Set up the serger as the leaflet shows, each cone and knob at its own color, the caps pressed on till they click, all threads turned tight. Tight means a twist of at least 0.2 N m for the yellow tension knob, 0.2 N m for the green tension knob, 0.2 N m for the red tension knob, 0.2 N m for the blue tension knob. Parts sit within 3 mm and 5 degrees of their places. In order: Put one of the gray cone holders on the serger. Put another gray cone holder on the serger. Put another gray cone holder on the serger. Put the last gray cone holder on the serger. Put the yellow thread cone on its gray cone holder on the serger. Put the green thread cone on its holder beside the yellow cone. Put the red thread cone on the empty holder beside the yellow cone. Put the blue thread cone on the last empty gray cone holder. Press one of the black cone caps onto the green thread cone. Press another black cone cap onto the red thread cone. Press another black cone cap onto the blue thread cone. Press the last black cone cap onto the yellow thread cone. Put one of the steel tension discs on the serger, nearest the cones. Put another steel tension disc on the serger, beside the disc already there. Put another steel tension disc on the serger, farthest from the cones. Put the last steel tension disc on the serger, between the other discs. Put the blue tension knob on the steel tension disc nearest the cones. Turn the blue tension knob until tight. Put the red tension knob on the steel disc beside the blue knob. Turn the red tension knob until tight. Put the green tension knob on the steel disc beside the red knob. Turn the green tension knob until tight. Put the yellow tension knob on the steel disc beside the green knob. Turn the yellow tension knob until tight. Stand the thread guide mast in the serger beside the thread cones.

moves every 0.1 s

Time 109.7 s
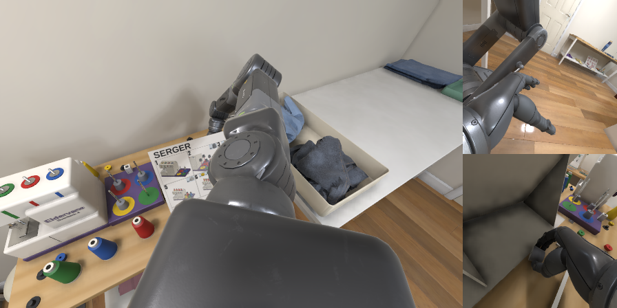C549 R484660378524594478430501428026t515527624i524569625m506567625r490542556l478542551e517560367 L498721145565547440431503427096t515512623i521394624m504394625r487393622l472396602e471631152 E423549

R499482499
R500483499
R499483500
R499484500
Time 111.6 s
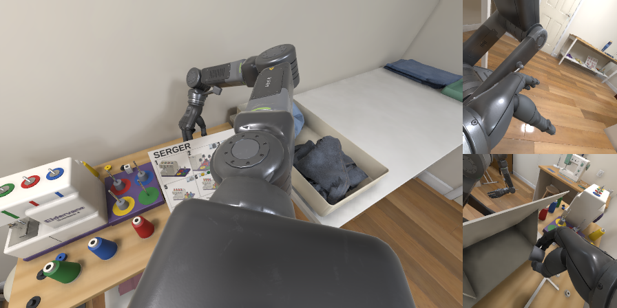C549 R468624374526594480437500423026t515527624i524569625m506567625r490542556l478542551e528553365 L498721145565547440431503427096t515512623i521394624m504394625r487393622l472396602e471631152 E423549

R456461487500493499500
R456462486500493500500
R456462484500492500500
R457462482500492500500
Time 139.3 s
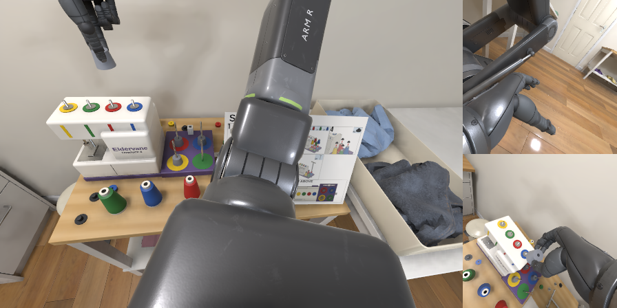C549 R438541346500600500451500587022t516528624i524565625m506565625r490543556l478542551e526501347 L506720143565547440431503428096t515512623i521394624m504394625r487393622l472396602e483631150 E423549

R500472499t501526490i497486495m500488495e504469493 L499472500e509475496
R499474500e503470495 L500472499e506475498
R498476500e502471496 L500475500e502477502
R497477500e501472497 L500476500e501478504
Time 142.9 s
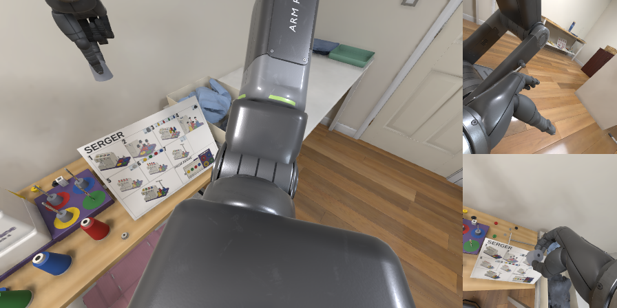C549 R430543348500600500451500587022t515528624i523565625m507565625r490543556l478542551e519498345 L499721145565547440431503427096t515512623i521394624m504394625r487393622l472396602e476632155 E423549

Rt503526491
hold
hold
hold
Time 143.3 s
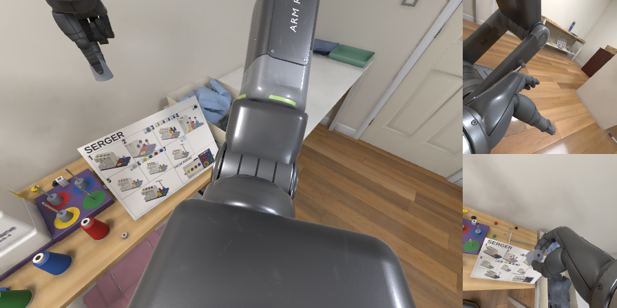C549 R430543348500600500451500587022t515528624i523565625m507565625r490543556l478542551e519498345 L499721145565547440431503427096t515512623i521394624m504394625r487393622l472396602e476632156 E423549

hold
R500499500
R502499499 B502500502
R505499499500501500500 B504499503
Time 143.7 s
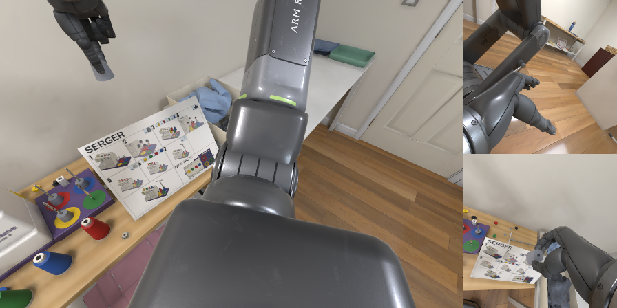C549 R431542348500600500451500587022t515528624i523565625m507565625r490543556l478542551e520498345 L499721145565547440431502427096t515512623i521394624m504394625r487393622l472396602e476632156 E423549

R507500499 B505499505
R509500500500501500500 B507498506
R513500500500502500500 B509498508
R516499500 B510498509
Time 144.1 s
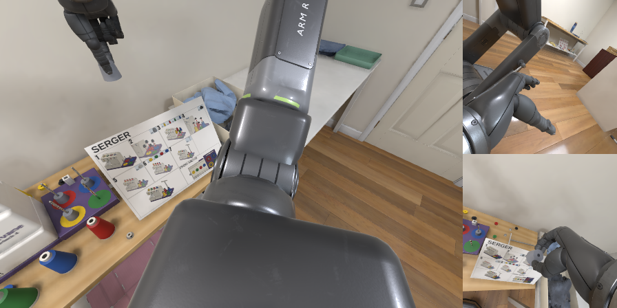C549 R436543348500600500453499588022t515528624i523565625m507565625r490543556l478542551e524499345 L499721145565547440431503427096t515512623i521394624m504394625r487393622l472396602e476632155 E423549

R518500499500502499500 B511498510
R521499498500502499500 B513497511
R523499498500503499500 B514497512
R523500499500503500500 B515497513
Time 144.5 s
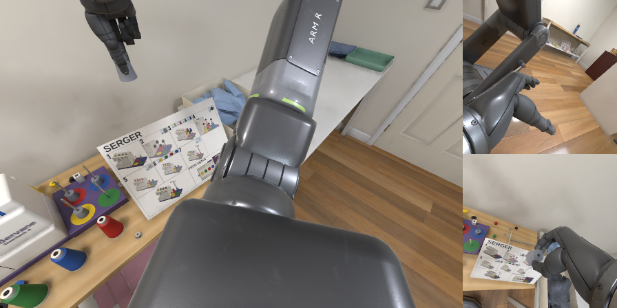C549 R445543348500600500456500590022t515528624i523565625m507565625r490543556l478542551e531503346 L499721145565547440431503427096t515512623i521394624m504394625r487393622l472396602e476632155 E423549

R525500498500503500500 B515497514
R527499497500503500500 B516496514
R527499496500503499500 B516496514
R527499496500503499500 B516496515
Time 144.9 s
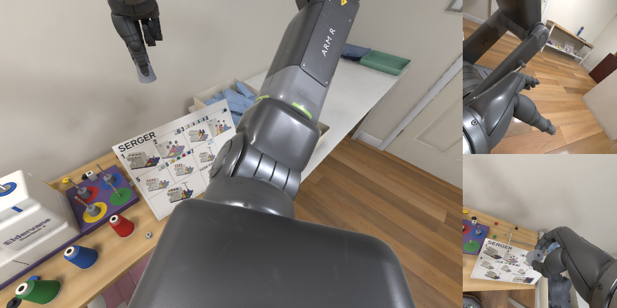C549 R455543347500600500459500591022t515528624i523565625m507565625r490543556l478542551e540509346 L499721145565547440431503427096t515512623i521394624m504394625r487393622l472396602e476632155 E423549

R527499496500503499500 B516497515
R527499496500503499500 B517497515
R526500495500503499500 B517497514
R524500495500503499500 B515497514
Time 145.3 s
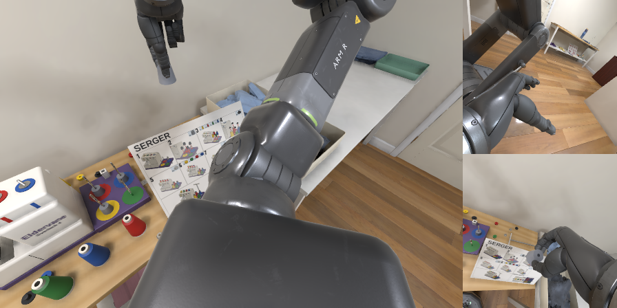C549 R466543345500600500463500593022t515528624i523565625m507565625r490543556l478542551e548514345 L499721145565547440431503427096t515512623i521394624m504394625r487393622l472396602e476632155 E423549

R523499496500503500500 B514497513
R523498495500503500500 B514497512
R521499495500503499500 B513497511
R517500496500502499500 B511497510
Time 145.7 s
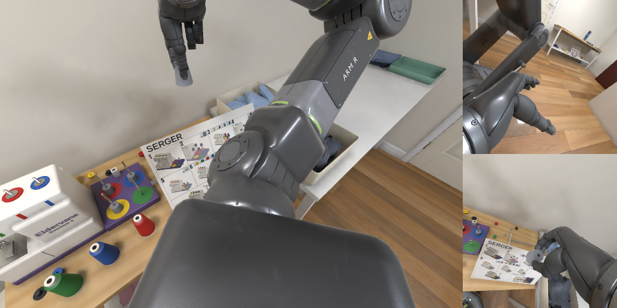C549 R475543344500600500467500594022t515528624i523565625m507565625r490543556l478542551e555519343 L499721145565547440431503427096t515512623i521394624m504394625r487393622l472396602e476632155 E423549

R515499496500502499500 B510498509
R514499496 B508498507
R511499497500502500500 B507499506
R508499497 B505499505
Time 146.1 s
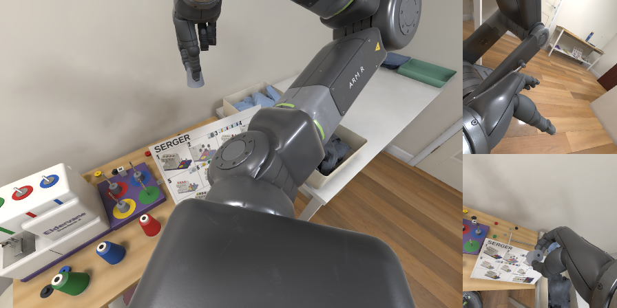C549 R481543343500600500469500595022t515528624i523565625m507565625r490543556l478542551e559522341 L499721145565547440431502427096t515512623i521394624m504394625r487393622l472396602e476632155 E423549

R504499498 B504499503
R501499498
hold
hold
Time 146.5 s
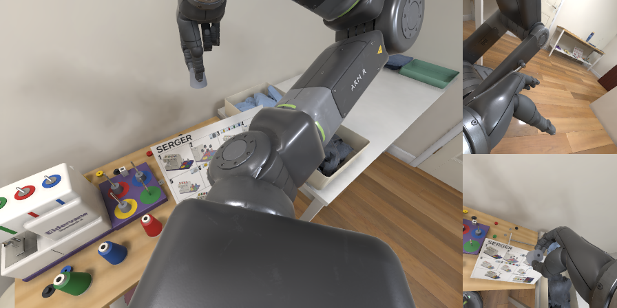C549 R482543342500600500469500595022t515528624i523565625m507565625r490543556l478542551e560523341 L499721145565547440431503427096t515512623i521394624m504394625r487393622l472396602e476632155 E423549

hold
hold
R497499500
hold
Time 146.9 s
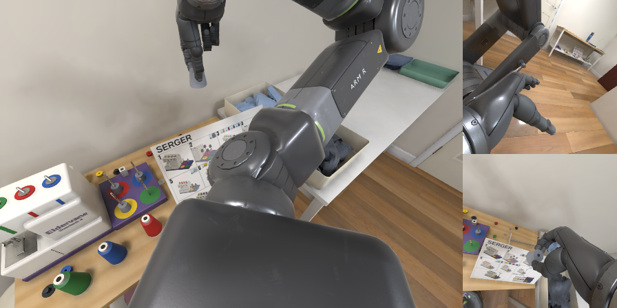C549 R482543342500600500469500595022t515528624i523565625m507565625r490543556l478542551e559523341 L499721145565547440431503427096t515512623i521394624m504394625r487393622l472396602e475632156 E423549

hold
hold
R495503506500496500500e504504498
R490507513500492500500e507505496
R485512522500487500500e508508496
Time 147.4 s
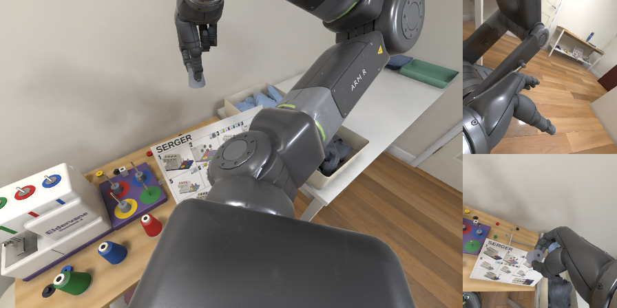C549 R480544345500600500464500593022t515528624i523565625m507565625r490543556l478542551e560524341 L499721145565547440431503427096t515512623i521394624m504394625r487393622l472396602e475632156 E423549

R482515527500483500500e506516502
R480517529500480500500e502523509
R480516527501479500500
R481516525501479500500
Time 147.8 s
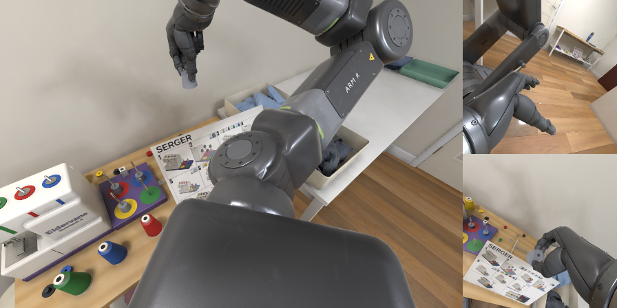C549 R474551356500600499442501582022t515528624i523565625m507565625r490543556l478542551e560531343 L499721145565547440431503427096t515512623i521394624m504394625r487393622l472396602e475632156 E423549

R481516522501479500500
R482515520500480501500
R482515519500480501500
R483515518501480500500
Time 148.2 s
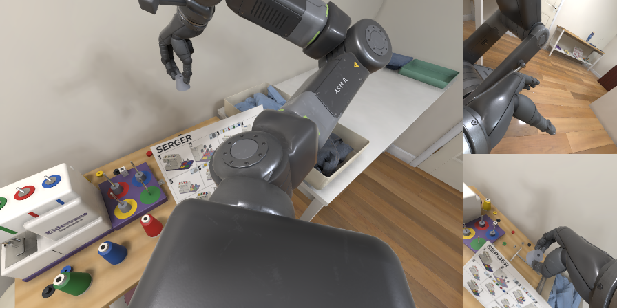C549 R467557364500600499422500563022t515528624i523565625m507565625r490543556l478542551e559538347 L499721145565547440431503427096t515512623i521394624m504394625r487393622l472396602e475632156 E423549

R483515516501479500500
R482516515501479500500
R482516513500480500500
R482516512500480500500
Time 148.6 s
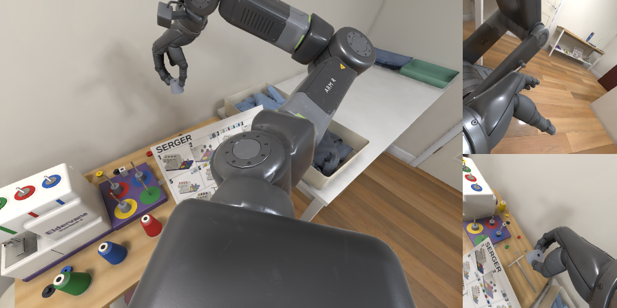C549 R461564371500600500408500538022t515528624i523565625m507565625r490543556l478542551e555542351 L499721145565547440431503427096t515512623i521394624m504394625r487393622l472396602e475632156 E423549

R482516511500479500500
R482517509501479500500
R482517508501480500500
R482518506500480500500
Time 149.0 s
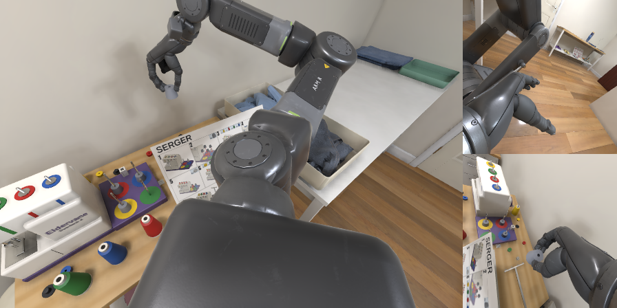C549 R454571375500600500401500511022t515528624i523565625m507565625r490543556l478542551e549544355 L499721145565547440431503427096t515512623i521394624m504394625r487393622l472396602e475632155 E423549

R482518503500480500500
R483518500500479500500
R483518498501479500500
R483518495500480500500
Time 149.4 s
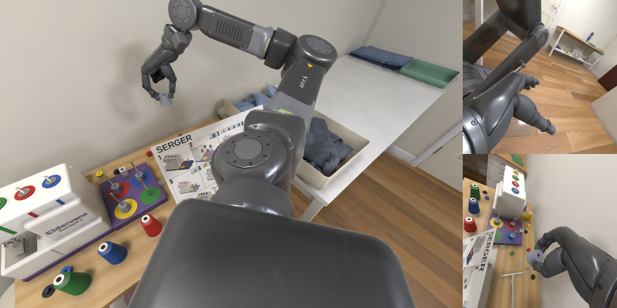C549 R448578376500600500401500483022t515528624i523565625m507565625r490543556l478542551e542547359 L499721145565547440431503427096t515512623i521394624m504394625r487393622l472396602e475632155 E423549

R483518492500480500500
R484518490500480500500
R485518488500479500500
R485518486500479500500
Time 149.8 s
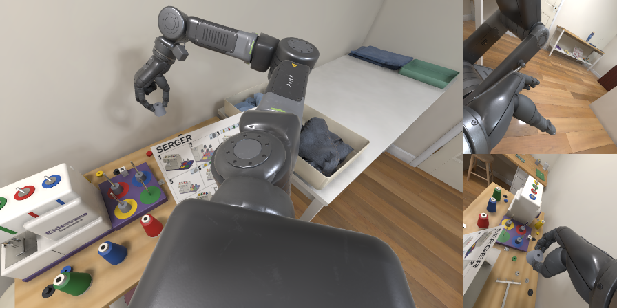C549 R442585372500600500410500457022t515528624i523565625m507565625r490543556l478542551e534549363 L499721145565547440431503427096t515512623i521394624m504394625r487393622l472396602e476632155 E423549

R486517485500480500500
R487516484500480500500
R487516483500480500500
R488516481500480500500
